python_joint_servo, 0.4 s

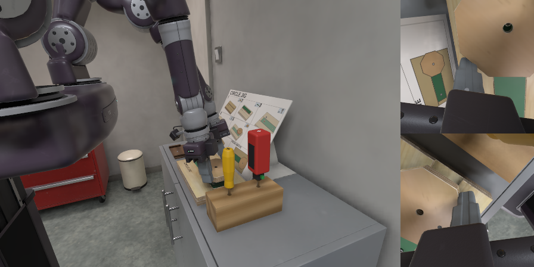R joints -39 37 51 80 -46 11 130, 356 14 879, 13 -7 -99, -71 -70 -5, 0. L joints -8 20 88 49 49 11 -150, 450 103 885, 25 -18 -95, -90 32 -30, 0. Torso joints 840. Base. Camera 192 -465 1183, 29 90 -32, 94 -32 -7
right.servo_j([-0.686, 0.652, 0.891, 1.405, -0.809, 0.188, 2.276])
right.gripper.move(0.000)
left.servo_j([-0.134, 0.345, 1.532, 0.851, 0.856, 0.199, -2.617])
left.gripper.move(0.000)
torso.move(0.840)
base.move(0.000, 0.000, 0.000)

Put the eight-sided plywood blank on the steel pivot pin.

right.servo_j([-0.683, 0.711, 0.841, 1.397, -0.787, 0.190, 2.230])
left.servo_j([-0.133, 0.408, 1.520, 0.815, 0.865, 0.226, -2.607])
